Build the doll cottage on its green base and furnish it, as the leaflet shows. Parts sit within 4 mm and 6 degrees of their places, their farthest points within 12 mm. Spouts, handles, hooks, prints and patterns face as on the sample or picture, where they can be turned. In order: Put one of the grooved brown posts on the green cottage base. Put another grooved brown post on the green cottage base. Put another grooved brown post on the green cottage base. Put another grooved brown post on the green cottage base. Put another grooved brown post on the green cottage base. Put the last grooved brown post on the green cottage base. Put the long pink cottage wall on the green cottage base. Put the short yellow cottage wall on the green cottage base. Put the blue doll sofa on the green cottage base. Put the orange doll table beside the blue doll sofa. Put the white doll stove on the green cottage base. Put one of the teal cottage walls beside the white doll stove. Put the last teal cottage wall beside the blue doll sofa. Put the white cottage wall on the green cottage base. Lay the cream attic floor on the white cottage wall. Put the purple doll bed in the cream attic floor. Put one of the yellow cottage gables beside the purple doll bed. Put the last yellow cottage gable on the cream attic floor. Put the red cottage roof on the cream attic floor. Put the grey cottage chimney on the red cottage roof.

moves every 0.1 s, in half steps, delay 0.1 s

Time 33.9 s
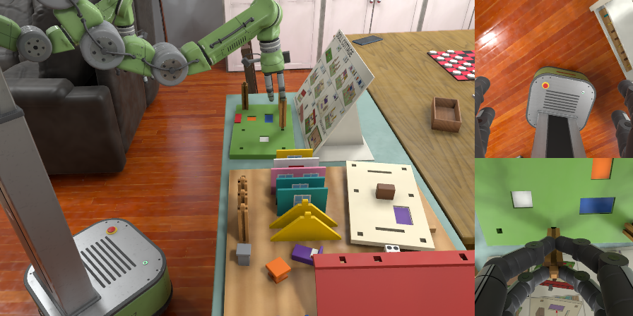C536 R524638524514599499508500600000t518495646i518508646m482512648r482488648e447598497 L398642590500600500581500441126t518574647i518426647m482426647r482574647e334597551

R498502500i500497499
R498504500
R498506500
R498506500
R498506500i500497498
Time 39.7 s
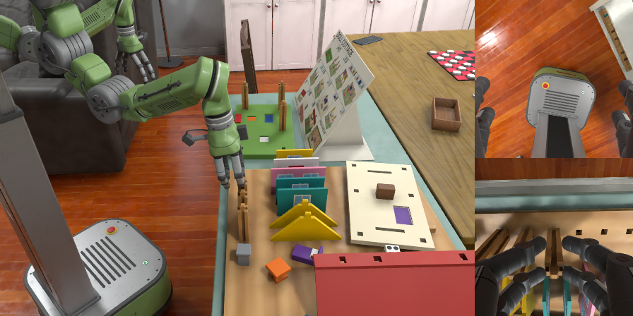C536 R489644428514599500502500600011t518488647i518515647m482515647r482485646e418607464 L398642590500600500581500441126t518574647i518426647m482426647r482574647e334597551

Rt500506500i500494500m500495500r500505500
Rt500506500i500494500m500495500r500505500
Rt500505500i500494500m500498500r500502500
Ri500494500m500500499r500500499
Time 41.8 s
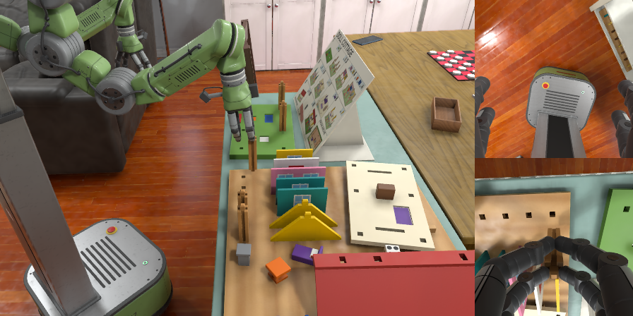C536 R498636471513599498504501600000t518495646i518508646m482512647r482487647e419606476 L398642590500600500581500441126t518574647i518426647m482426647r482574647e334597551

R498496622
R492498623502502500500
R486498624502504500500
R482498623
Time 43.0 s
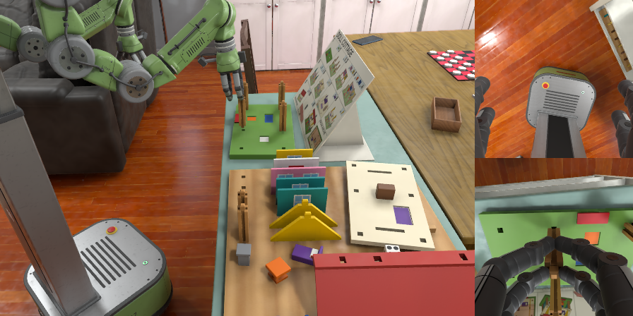C536 R491638527513599498508501600000t518495646i518508646m482512647r482487647e422608492 L398642590500600500581500441126t518574647i518426647m482426647r482574647e334597551

hold
hold
hold
hold
R498498498
hold
hold
hold
hold
hold
hold
hold
hold
Ri500497499
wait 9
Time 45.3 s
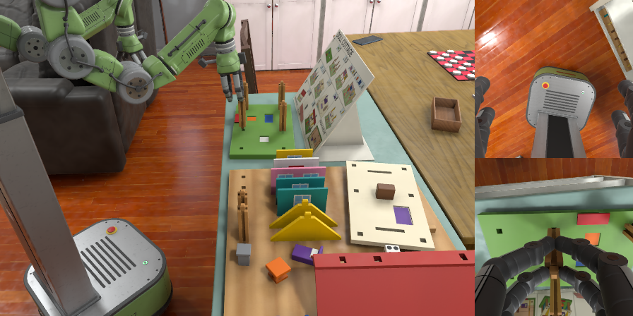C536 R491638527513599499508500600000t518495646i518508646m482512647r482487647e422608492 L398642590500600500581500441126t518574647i518426647m482426647r482574647e334597551

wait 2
R498500498
R500504498500500498500
R500506498
R498506500
R498508500
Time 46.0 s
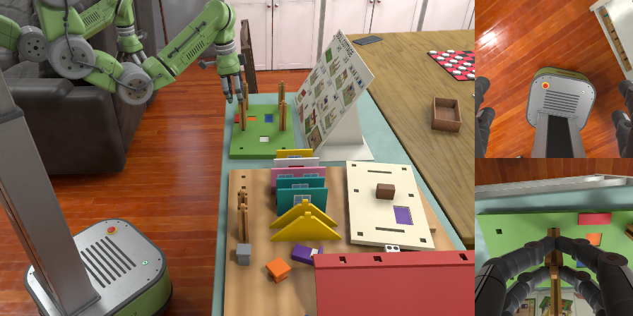C536 R492640526514599498508500600000t518495646i518508646m482512647r482487647e422609491 L398642590500600500581500441126t518574647i518426647m482426647r482574647e334597551

R498510500
R498512498
R498518498
R496522499
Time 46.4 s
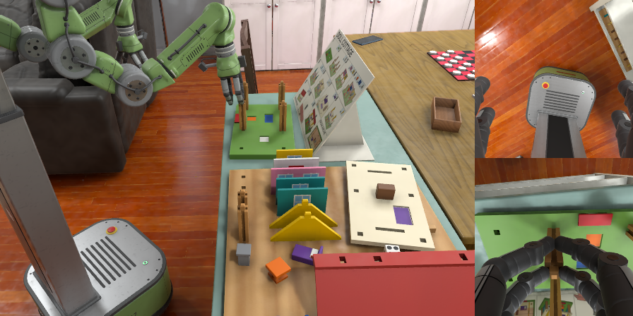C536 R492642527515599499508500600000t518495646i518508646m482512647r482488647e421610491 L398642590500600500581500441126t518574647i518426647m482426647r482574647e334597551

R495522497
R495520497
R495518497
Ri500496498
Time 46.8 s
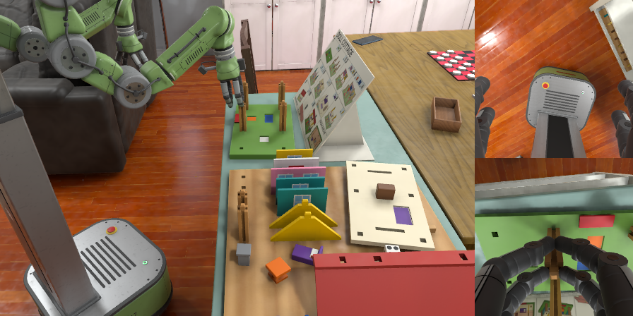C536 R492643527516599499508500600000t518495646i518508646m482512647r482487647e421611491 L398642590500600500581500441126t518574647i518426647m482426647r482574647e334597551

Rt500503499
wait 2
R498506498t500501499i500498499m500494498r500506498
R500498498t500495500i500502500m500498499r500502499
R500496500t500490500i500508500m500503500r500497500
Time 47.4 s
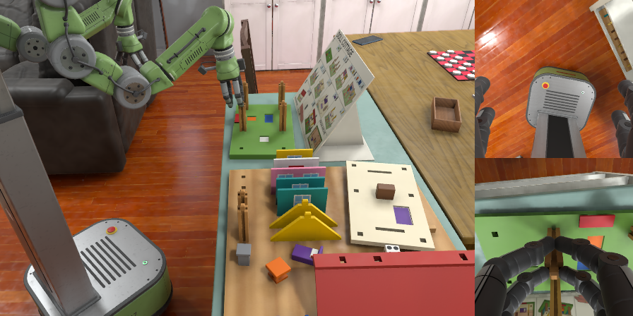C536 R491643526515599498508500600000t518495646i518508646m482512647r482487647e421611491 L398642590500600500581500441126t518574647i518426647m482426647r482574647e334598551

Rt500489501i500509501m500505500r500496500
Rt500493500r500495500
Rt500497500r500497500
Rm500501500r500499500
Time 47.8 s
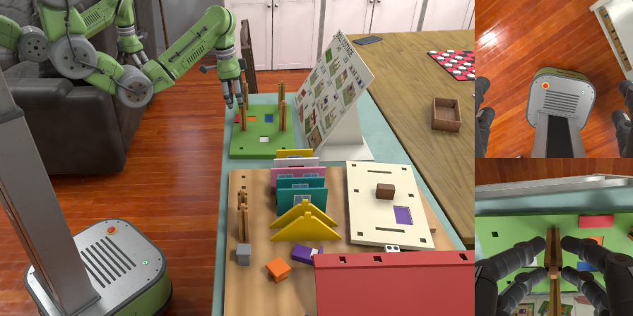C536 R492643527514599498508500600016t518484647i518516647m482516647r482483647e421610491 L398642590500600500581500441126t518574647i518426647m482426647r482574647e334597551

hold
R500500498
hold
hold
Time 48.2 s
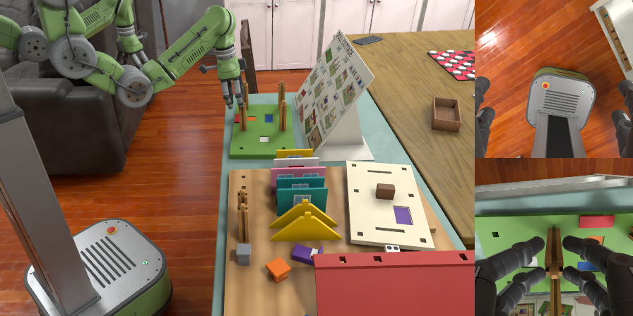C536 R492643526514599498508500600017t518483646i518517647m482517647r482483647e421610491 L398642590500600500581500441126t518574647i518426647m482426647r482574647e334597551

hold
R498492498t500495500i500505500m500505500r500495500
R498482498
R499470496
R500464490
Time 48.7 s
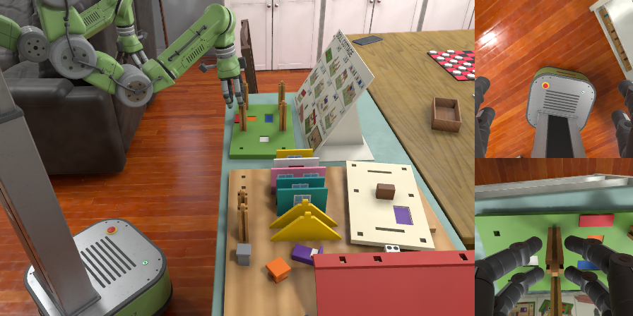C536 R492641526514599498508500600025t518479647i518521647m482521647r482479647e422609491 L398642590500600500581500441126t518574647i518426647m482426647r482574647e334597551

R505474471
R511488447
R514496420
R516498398
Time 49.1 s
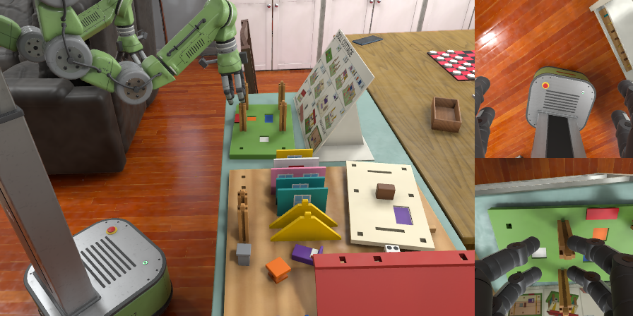C536 R494636518514599499508500600027t518478647i518522647m482522647r482478647e422607487 L398642590500600500581500441126t518574647i518426647m482426647r482574647e334597551

R516498383500498500500
R514498376
R510500374
R508498375498498500500
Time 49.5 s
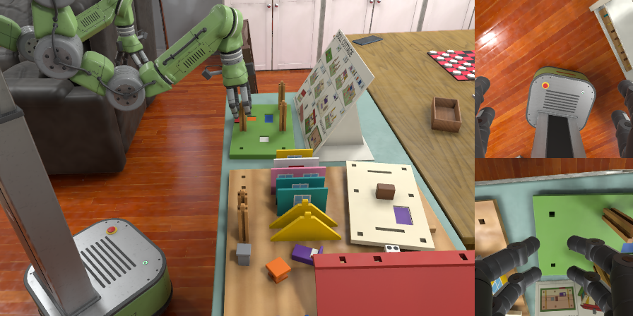C536 R497636492514599500507499600027t518478647i518522647m482522647r482478647e420608480 L398642590500600500581500441126t518574647i518426647m482426647r482574647e334597551

R502500374
R498498374
R491498374
R487498372498498498500
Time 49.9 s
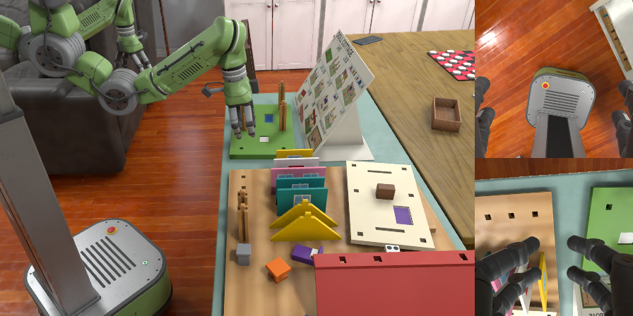C536 R498636465514599500506499600027t518478647i518522647m482522647r482478647e420607473 L398642590500600500581500441126t518574647i518426647m482426647r482574647e334597551

R484498375
R482498375498498500500
R478498380
R475498385
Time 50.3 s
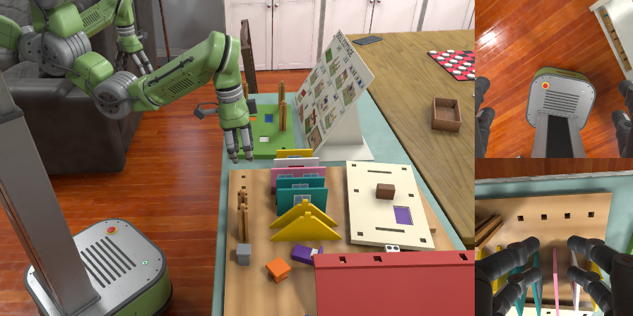C536 R494636437514599500504499600027t518478647i518522647m482522647r482478647e421605465 L398642590500600500581500441126t518574647i518426647m482426647r482574647e334597551

R475500405
R479504427
R486514454e496492489 Le500502500
R492524477
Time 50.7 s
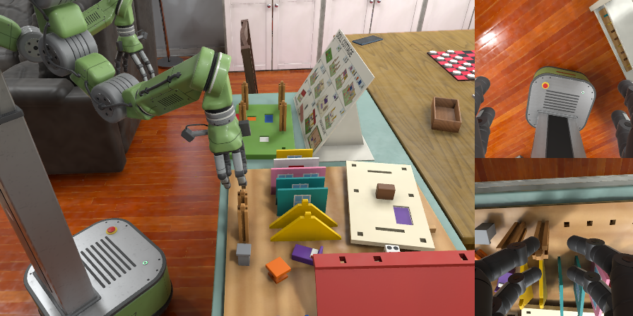C536 R490637418514599500504499600027t518478647i518522647m482522647r482478647e422603459 L398642590500600500581500441126t518574647i518426647m482426647r482574647e334598551

R495524493
R496516499
hold
hold
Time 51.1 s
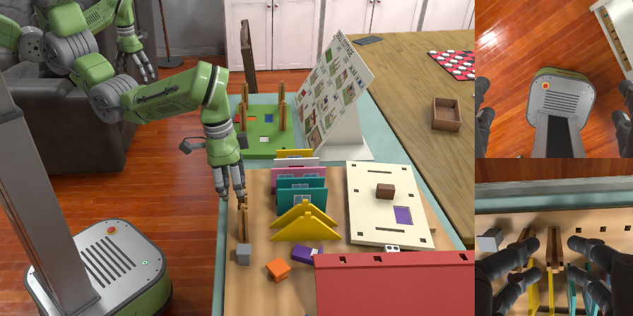C536 R489642416514599500504500600027t518478647i518522647m482522647r482478647e421604459 L398642590500600500581500441126t518574647i518426647m482426647r482574647e335598551

R498498500500498500500
hold
hold
hold
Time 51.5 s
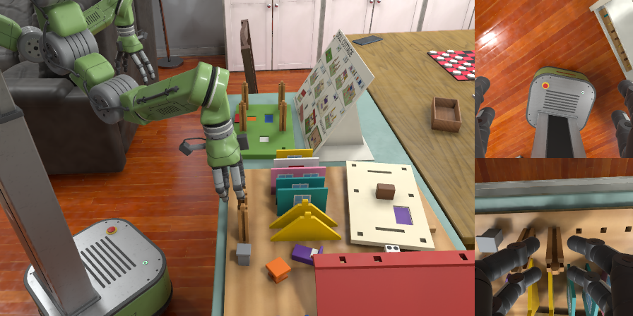C536 R489642416514599500503500600027t518478647i518522647m482522647r482478647e421604459 L398642590500600500581500441126t518574647i518426647m482426647r482574647e335598551

hold
R496498503
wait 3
R498502500t500505500i500494500m500495500r500505500e504514499
R498506500500498498500e502516500
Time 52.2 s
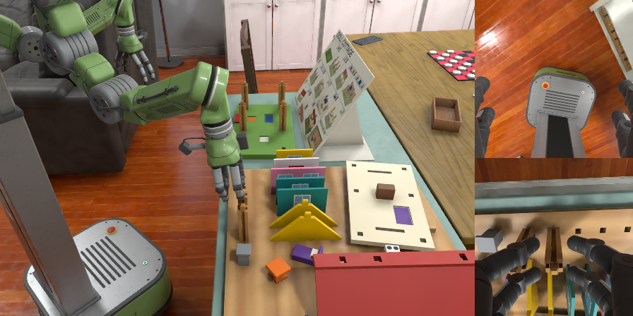C536 R489642416514599500503500600027t518479647i518522647m482522647r482478647e421605459 L398642590500600500581500441126t518574647i518426647m482426647r482574647e335598551

R498506500t500505500i500494500m500495500r500505500e500508500
R500502500498498500500t500505500i500494500m500495500r500505500e502500500
R498502500t500505500i500494500m500495500r500505500e502500500
Rt500505500i500494500m500495500r500505500e500500500
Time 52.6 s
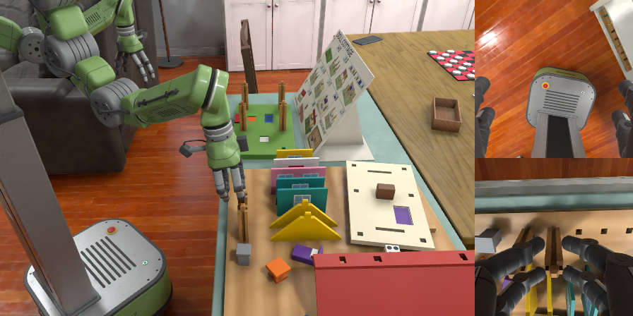C536 R489644416514599499502501600013t518485647i518514647m482516647r482484647e421606459 L398642590500600500581500441126t518574647i518426647m482426647r482574647e335599551

Rt500505500i500494499m500495500r500505500
Rt500505500i500494499m500495500r500505500
Rt500505500i500494500m500499500r500501500
Rt500505500
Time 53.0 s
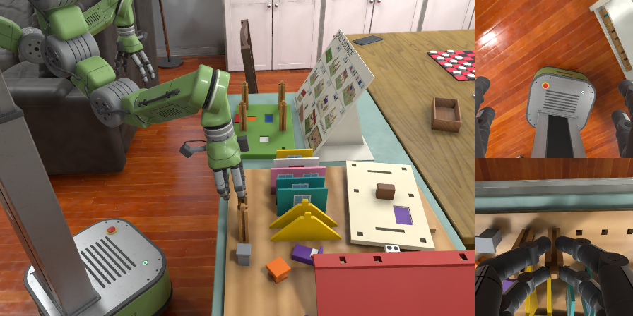C536 R489643416514599499502501600000t518492647i518507646m482512648r482488648e421606459 L398642590500600500581500441126t518574647i518426647m482426647r482574647e335599551

Rt500502499i500497499m500494498r500506498
Rt500502498i500496497m500492497r500508497
hold
R498490500
R498482500
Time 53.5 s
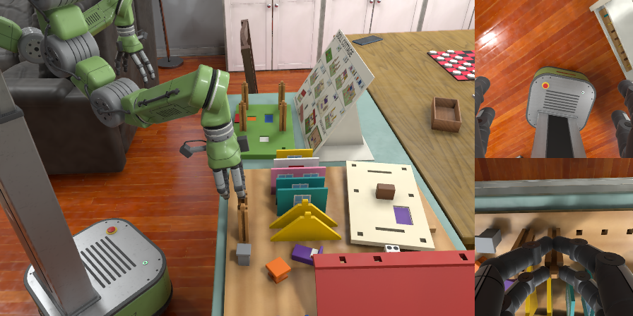C536 R489643416514599499502501600000t518493646i518506646m482512647r482488647e421606459 L398642590500600500581500441126t518574647i518426647m482426647r482574647e335599551

R496470503
R497462507
R499470518
R502482536
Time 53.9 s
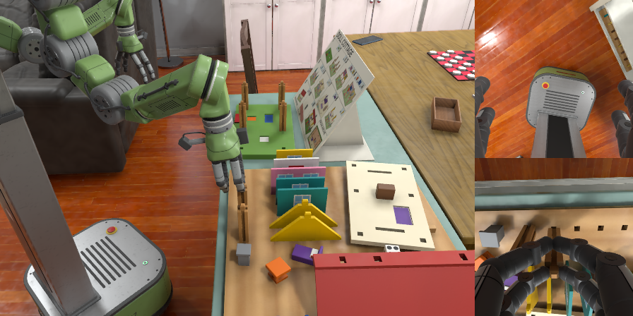C536 R489637417514599499502501600000t518493646i518506646m482512647r482488647e422603459 L398642590500600500581500441126t518574647i518426647m482426647r482574647e335599551

R507492564500502500500
R514498589
R521498608502502500500
R527498617502502500500
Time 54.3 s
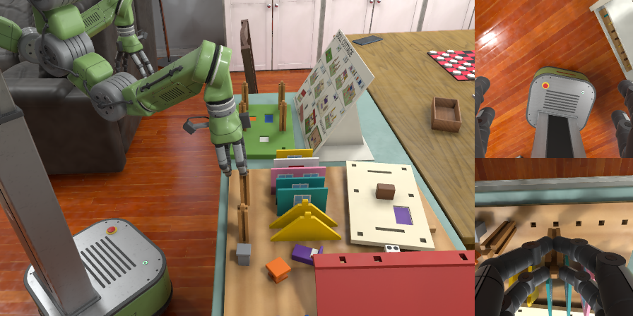C536 R492636433514599499503501600000t518493646i518506646m482512647r482488647e420605466 L398642590500600500581500441126t518574647i518426647m482426647r482574647e335599551

R532498620
R538498619502502500500
R543498616502504500500
R549498615
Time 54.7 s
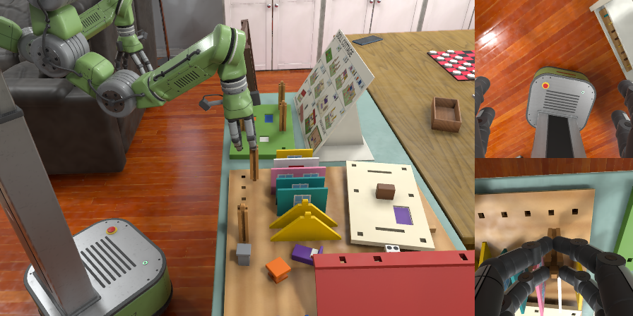C536 R500636459514599498505501600000t518493646i518506646m482512647r482488647e424606473 L398642590500600500581500441126t518574647i518426647m482426647r482574647e335599551

R555498612502502498500
R558498607502502498500
R559498599502502500500
R556498587
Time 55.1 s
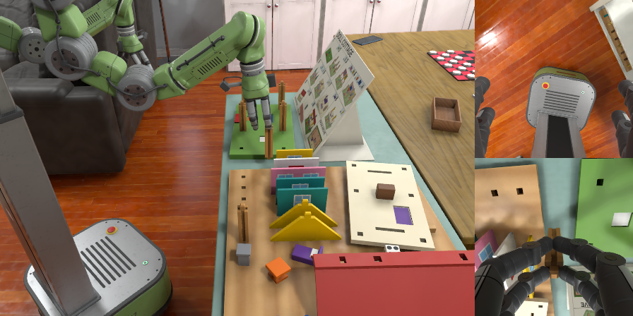C536 R512636483513599498507501600000t518493646i518506646m482512647r482488647e435604480 L398642590500600500581500441126t518574647i518426647m482426647r482574647e335599551

R544500565502502498500
R530502541
R516506520
R505508507
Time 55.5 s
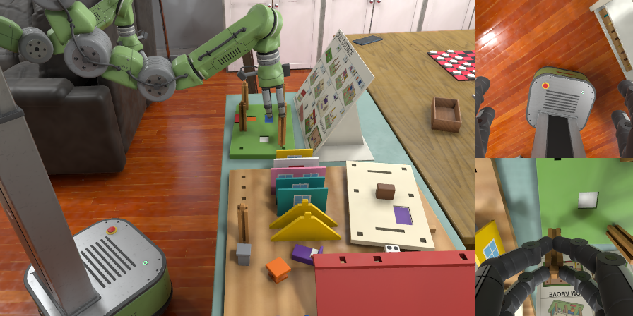C536 R521637496513599498508501600000t518493646i518506646m482512647r482488647e442603485 L399642590500600500581500441126t518574647i518426647m482426647r482574647e334599551

R500506502
hold
hold
hold
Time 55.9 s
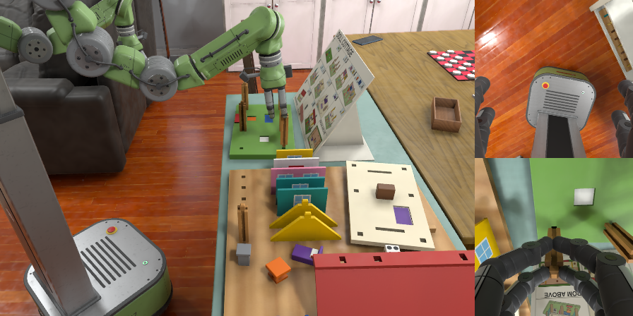C536 R522638497514599498508501600000t518493646i518506646m482512647r482488647e442603485 L398642590500600500581500441126t518574647i518426647m482426647r482574647e335599551

R496502499
R496504499
R498506498
R498506498
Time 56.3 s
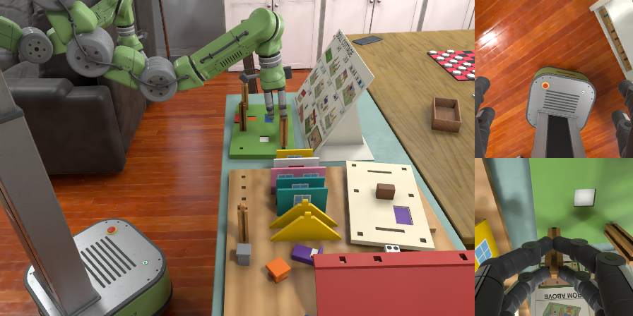C536 R522640496514599498508501600000t518493646i518506646m482512647r482488647e442604485 L398642590500600500581500441126t518574647i518426647m482426647r482574647e335599551

R498508500
R498510500
R498512500
R496518499
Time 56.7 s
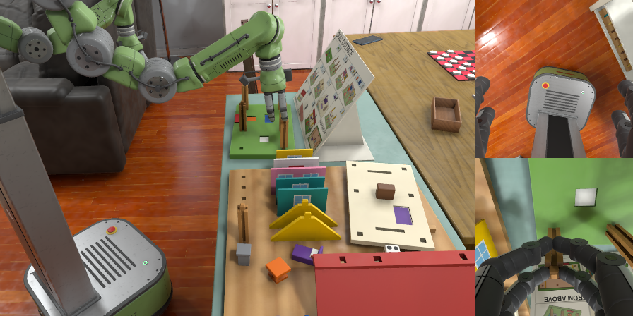C536 R522641496514599498508501600000t518493646i518506646m482512647r482488647e441604484 L398642590500600500581500441126t518574647i518426647m482426647r482574647e335598551

R494520499500500502500
R494522499
R494522499
R496518499
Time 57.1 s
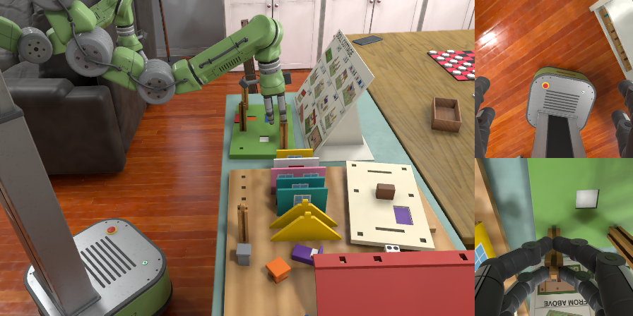C536 R522643497515599498508500600000t518493646i518506646m482512647r482488647e441605484 L398642590500600500581500441126t518574647i518426647m482426647r482574647e335599551

R494518499
hold
hold
R496508499t500501499i500498499m500494498r500507498
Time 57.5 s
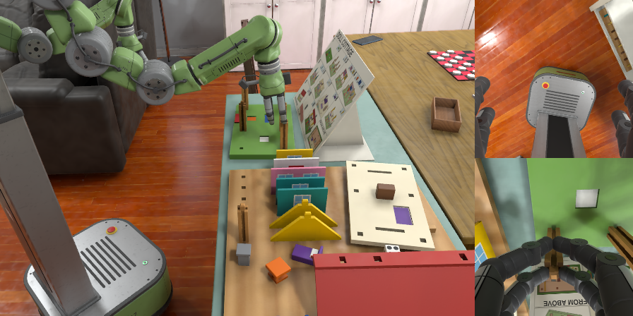C536 R522643497516599498508500600000t518493646i518506646m482512647r482487647e440606484 L398642590500600500581500441126t518574647i518426647m482426647r482574647e335599551

R498500498t500497500i500503500m500498499r500502499
R500498498t500492500i500509500m500503499r500497499
Rt500491501i500511501m500505500r500496500
Rm500505500r500495500
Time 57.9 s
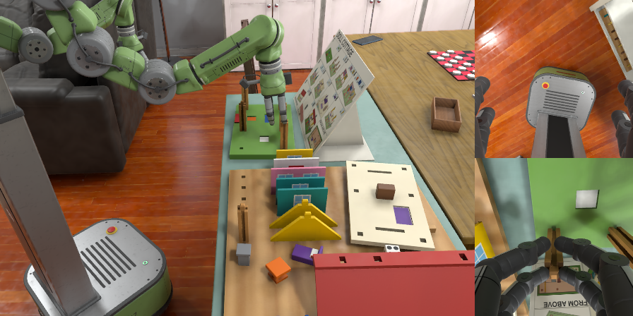C536 R522643496514599498508500600010t518486646i518512646m482514646r482486646e441605484 L399642590500600500581500441126t518574647i518426647m482426647r482574647e335599551

Rm500505500r500497500
Rm500502500
hold
R498494500t500495500i500505500m500504500r500495500
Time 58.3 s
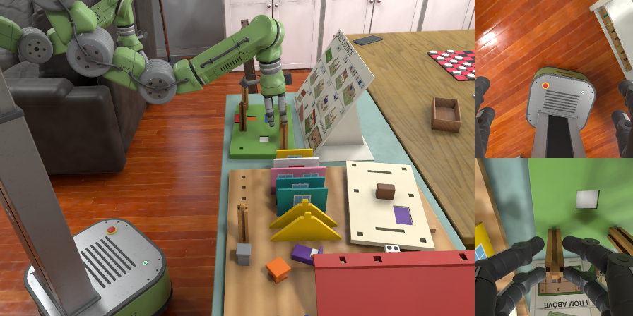C536 R522643496513599498508500600018t518483647i518517647m482518646r482483646e441605484 L398642590500600500581500441126t518574647i518426647m482426647r482574647e335598551

R498486500
R498474498
R495462495500498500500
R490464479500490500500
